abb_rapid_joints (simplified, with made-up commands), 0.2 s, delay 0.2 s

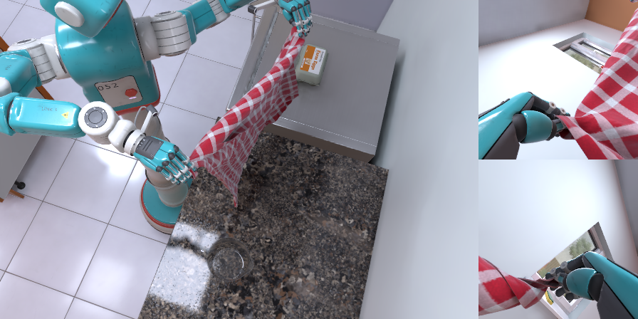R joints 129 15 -104 89 44 -24 84, 394 122 1520, 53 53 -66, 46 47 75, 0, tips 9 40 79, 16 33 83, 2 29 83, -8 28 81, -18 30 72. L joints -49 30 109 118 115 -54 -28, 117 432 1441, 82 19 -54, -52 -14 -84, 0, tips 9 -28 82, 15 -34 83, 2 -31 84, -8 -29 80, -17 -30 72. Torso joints 659. Camera 614 129 2122, -34 12 -93, 27 96 3
T_ROB_R: MoveAbsJ [129.0,14.6,-104.1,89.0,44.1,-23.9,84.0], v10, fine, tool0;
T_ROB_R: g_MoveTo 0.0;
T_ROB_R: Set_thumb [8.9,39.7,78.8];
T_ROB_R: Set_index [15.8,33.1,82.9];
T_ROB_R: Set_middle [2.2,28.9,83.1];
T_ROB_R: Set_ring [-8.4,28.4,80.8];
T_ROB_R: Set_little [-17.6,30.0,72.2];
T_ROB_L: MoveAbsJ [-49.0,29.6,109.4,117.5,114.6,-53.7,-28.0], v10, fine, tool0;
T_ROB_L: g_MoveTo 0.0;
T_ROB_L: Set_thumb [9.5,-28.1,82.4];
T_ROB_L: Set_index [14.9,-34.2,83.2];
T_ROB_L: Set_middle [2.1,-30.8,84.3];
T_ROB_L: Set_ring [-7.9,-28.7,79.8];
T_ROB_L: Set_little [-17.3,-30.1,72.4];
Set_torso [659.0];

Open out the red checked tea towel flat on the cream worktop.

T_ROB_R: MoveAbsJ [129.0,14.6,-104.2,89.0,44.2,-23.8,84.0], v10, fine, tool0;
T_ROB_R: Set_thumb [16.4,65.5,55.6];
T_ROB_R: Set_index [9.5,9.5,67.1];
T_ROB_R: Set_middle [4.4,17.0,75.3];
T_ROB_R: Set_ring [-8.3,28.6,80.7];
T_ROB_R: Set_little [-18.0,30.7,72.2];
T_ROB_L: Set_thumb [16.4,-64.6,52.7];
T_ROB_L: Set_index [10.6,-9.9,67.4];
T_ROB_L: Set_middle [4.9,-16.7,74.5];
T_ROB_L: Set_ring [-7.9,-29.4,79.8];
T_ROB_L: Set_little [-17.3,-30.5,72.3];
